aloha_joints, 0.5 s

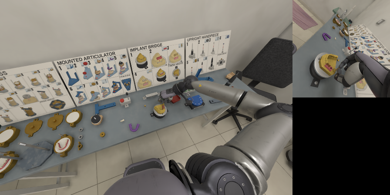R joints 107 78 58 108 127 48 116, 433 -204 86, 3 8 -100, 27 96 9, 0, tips 15 31 91, 16 45 92, 5 36 61, -8 34 54. Torso joints 753. Base. Head -14 54. Camera 122 -20 616, 57 -14 -81, -24 -97 0
[1.860, 1.353, 1.015, 1.882, 2.222, 0.844, 2.019, 0.00, 0.015, 0.031, 0.091, 0.016, 0.045, 0.092, 0.005, 0.036, 0.061, -0.008, 0.034, 0.054, 0.753, 0.000, 0.000, 0.000, -0.242, 0.942]

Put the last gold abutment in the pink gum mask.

[1.853, 1.382, 0.998, 1.924, 2.194, 0.820, 2.027, 0.00, 0.014, 0.032, 0.090, 0.016, 0.043, 0.091, 0.005, 0.037, 0.060, -0.008, 0.034, 0.053, 0.753, 0.000, 0.000, 0.000, -0.241, 0.941]
